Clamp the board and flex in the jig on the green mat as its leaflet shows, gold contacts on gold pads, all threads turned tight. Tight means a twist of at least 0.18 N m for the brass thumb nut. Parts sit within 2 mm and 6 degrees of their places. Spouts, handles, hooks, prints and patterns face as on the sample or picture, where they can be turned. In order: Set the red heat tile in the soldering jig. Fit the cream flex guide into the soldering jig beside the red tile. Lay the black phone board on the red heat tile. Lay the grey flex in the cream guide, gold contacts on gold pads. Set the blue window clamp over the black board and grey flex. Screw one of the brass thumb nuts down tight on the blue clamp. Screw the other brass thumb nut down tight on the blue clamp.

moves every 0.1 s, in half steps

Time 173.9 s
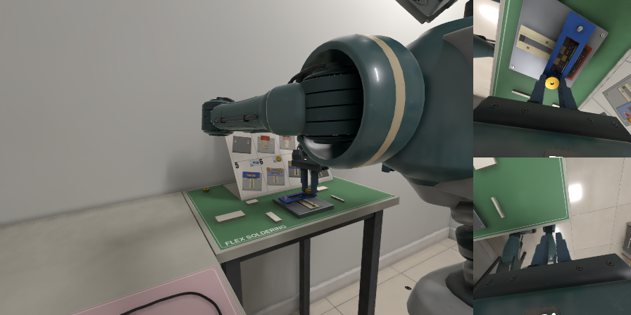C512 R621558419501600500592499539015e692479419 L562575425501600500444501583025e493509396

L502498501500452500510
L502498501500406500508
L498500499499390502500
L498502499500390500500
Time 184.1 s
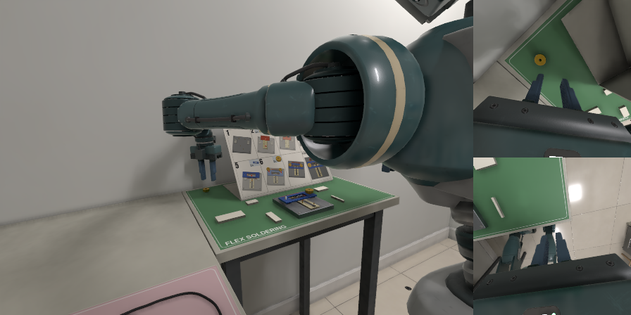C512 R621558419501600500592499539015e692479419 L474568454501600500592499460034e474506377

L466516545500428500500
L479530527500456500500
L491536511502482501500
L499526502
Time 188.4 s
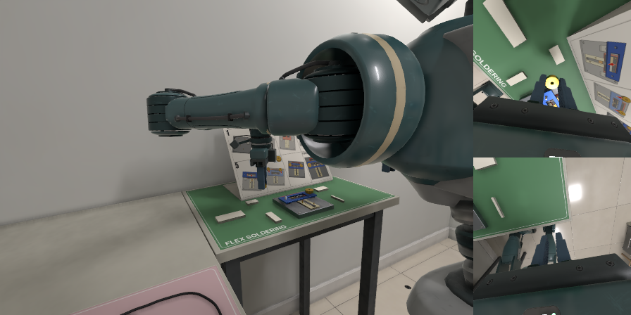C512 R621558419501600500592499539015e692479419 L526567421500600500525500597024e470505370

L593504470501438498500e531502549
L566514480501456498500
L531528491500478500500
L511524497498490499500
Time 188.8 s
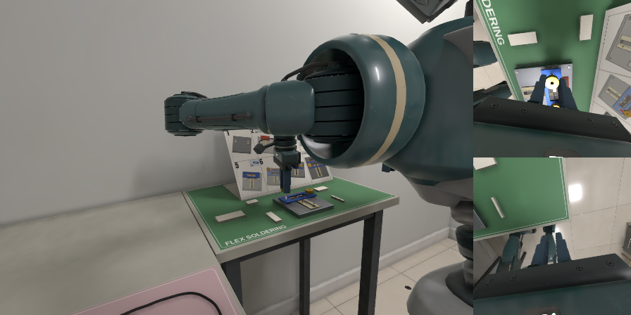C512 R621558419501600500592499539015e692479419 L541570416500600500493500600024e475506378

hold
hold
L498500499
hold
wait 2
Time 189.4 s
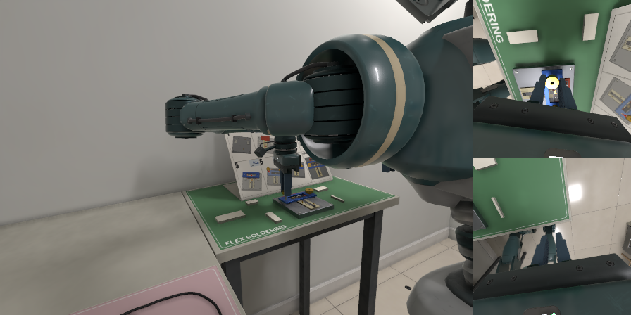C512 R621558419501600500592499539015e692479419 L541571416501600500492500600024e475507378

L497504501
L497508501502500501500
L498512499
L500512500500508500500
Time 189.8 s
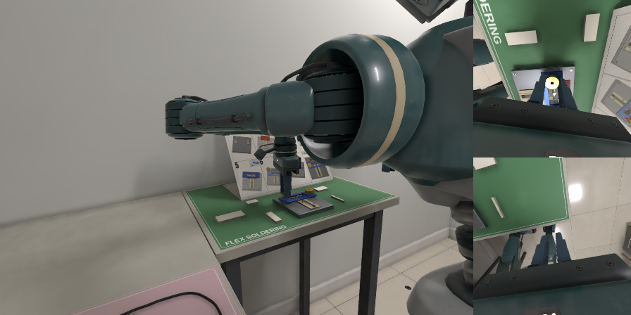C512 R621558419501600500592499539015e692479419 L540573416500600500492500600024e475508378

L500508500500548500500
L500504500500592500500
L500502500500610500500e500494500
L500502500500614500500
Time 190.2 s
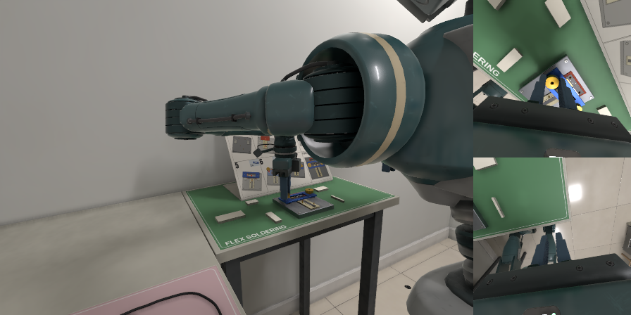C512 R621558419501600500592499539015e692479419 L540574416501600501546499589024e475508378

L500502500500616500500
L500502500500614500500e501490503
L500502500500616500500
L500502500500614500500
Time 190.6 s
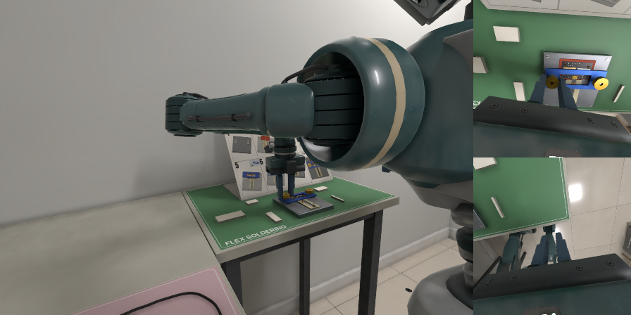C512 R621558419501600500592499539015e692480419 L540574416501600500599499510024e475506378

L498502499500614500500
L498502499502614501500e502490501
L498502499502616501500
L498502499502616501500
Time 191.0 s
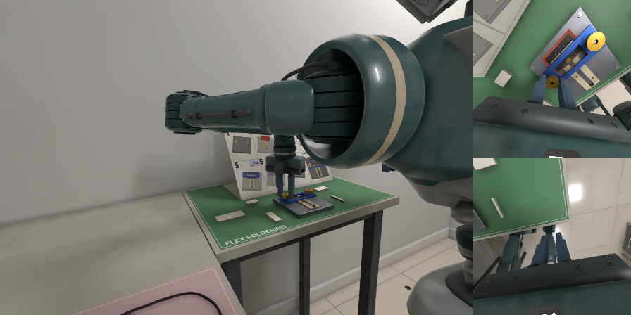C512 R621558419501600500592499539015e692479419 L540574416501600500573499431024e476505379

L498502499502616501500
L498502499502616501500e503490502
L498502499502614501500
L498502499502616501500
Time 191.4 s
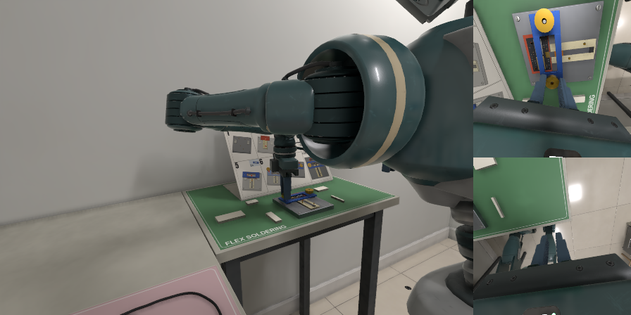C512 R621558419501600500592499539015e692479419 L540574416501600500494500400024e476504379

L498502499502616501500
L498502499502616501500e502492501
L498502499502616501500
L498502499502614501500
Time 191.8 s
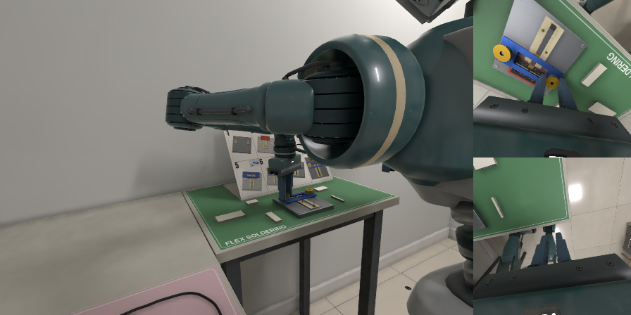C512 R621558419501600500592499539015e692479419 L540574416501600500420500440024e476503379

L498502499502614501500
L498502499501616498500e498494496
L498502499500616500500
L498502499500614500500
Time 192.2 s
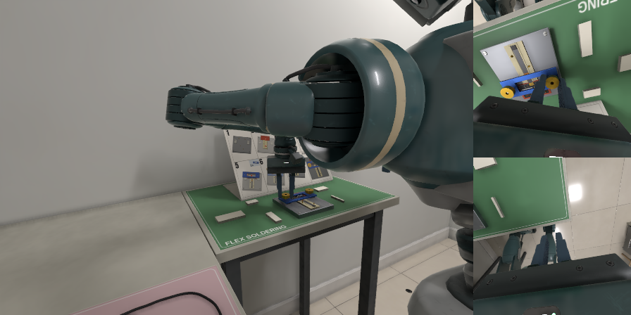C512 R621558419501600500592499539015e692480419 L540574416500600500402500522024e476502379

L500502500501616498500e500494500
L500502500500608500500
L500502500500566500500
hold
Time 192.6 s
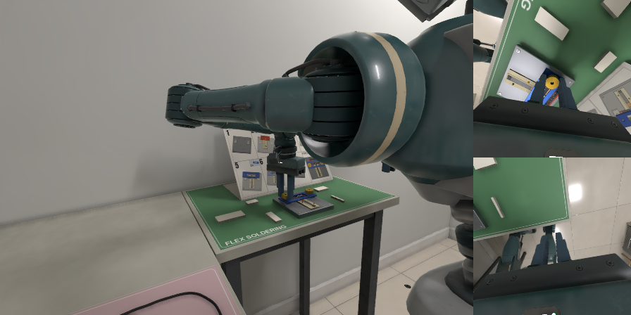C512 R621558419501600500592499539015e692479419 L540574416500600500433500574024e476501380

L498502499500504500500
hold
hold
L500502500500450500510
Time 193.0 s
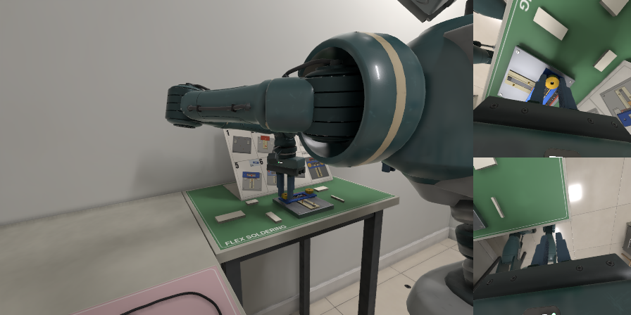C512 R621558419501600500592499539015e692479419 L540574416500600500434500575024e476501380

L500500500500400500509
L499498502501384498500e498504496
L500498500501382498500
L500498500500382500500
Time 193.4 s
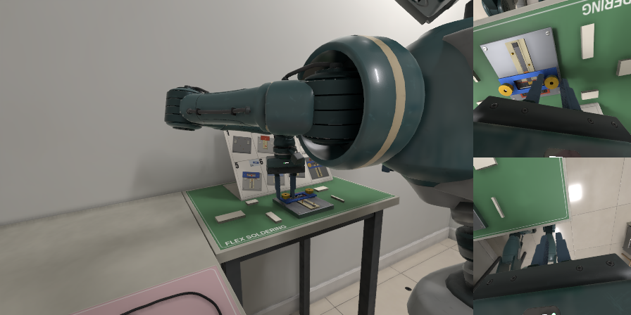C512 R621558419501600500592499539015e692479419 L540574416501600500400501494033e476502379

L500500500500382500500e500502500
L500502500500382500500
L502500501500384500500
L500500500500384500500e500502500
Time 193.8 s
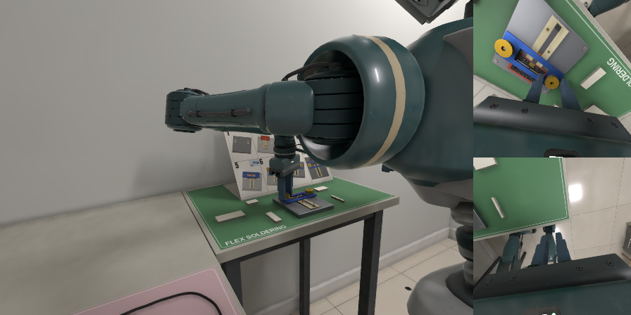C512 R621558419501600500592499539015e692479419 L540574416501600501442501419033e476504379

L500500500500382500500
L500500500500382500500
L500500500500384500500e498504499
L500500500500384500500
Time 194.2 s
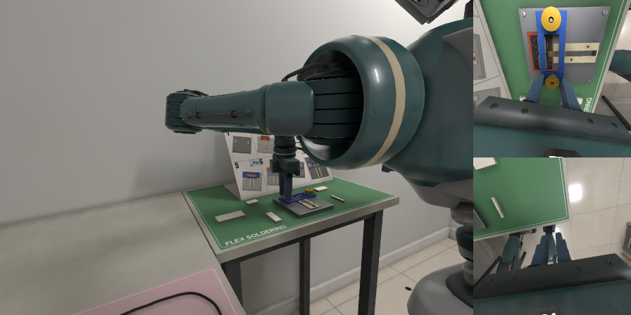C512 R621558419501600500592499539015e692479419 L540574416500600501526501403033e476504379

L500500500500382500500e498500499
L500500500501382498500
L500500500501382498500
L500500500498384499500e500504500
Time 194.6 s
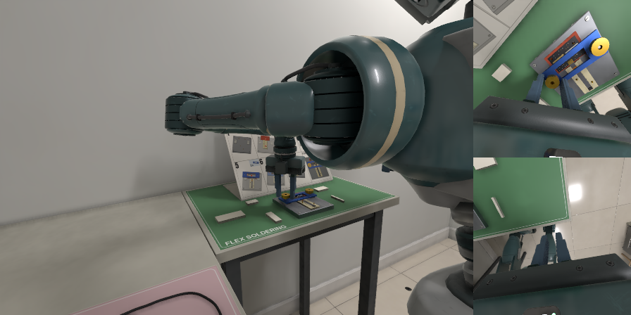C512 R621558419501600500592499539015e692479419 L540574416501600501591500459033e475505378

L500500500498382499500
L500500500500382500500
L500500500500384500500e498502499
L500500500500382500500
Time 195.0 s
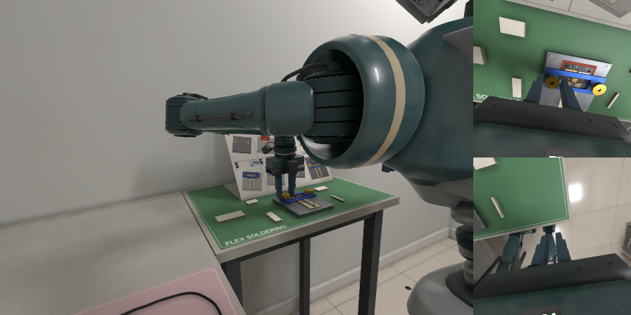C512 R621558419501600500592499539015e692479419 L540574416501600500590499544033e475506378

L500500500500382500500
L500500500500382500500
L500500500500384500500e498500499
L500502500500384500500
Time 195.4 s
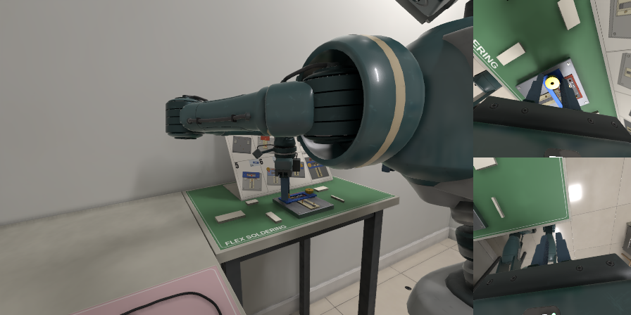C512 R621558419501600500592499539015e692479419 L540574416501600500522500598033e475507378

L500500500500392500500
L500500500500434500500
L500500500500474500500
L500500500
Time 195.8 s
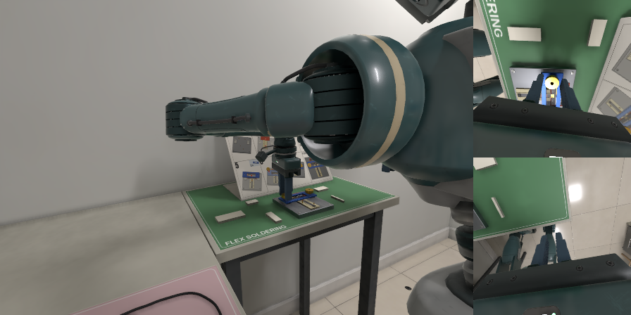C512 R621558419501600500592499539015e692479419 L540574416501600500480500598033e475509378

hold
L500500500500510500489
L500500500500550500500
L500500500500592500500e498494499
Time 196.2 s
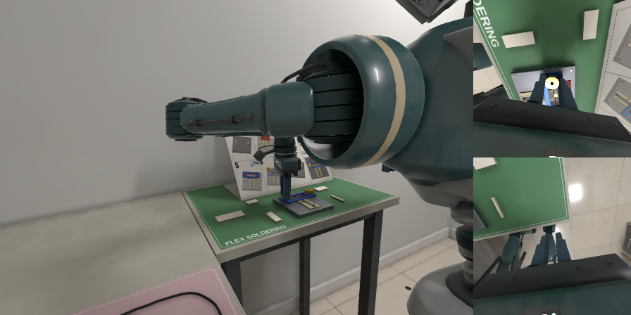C512 R621558419501600500592499539015e692479419 L540574416501600500506500600025e475509378

L500500500500612500500
L501500498500618500500e499488502
L501500498500620500496
L501500498500618500500
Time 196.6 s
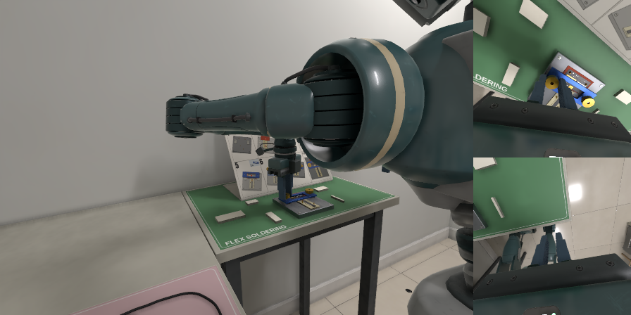C512 R621558419501600500592499539015e692480419 L540574417500600500581499559025e476507379

L499500497500618500500e500490500
L499500497500618500500
L499500497500616500500
L499500497500618500500
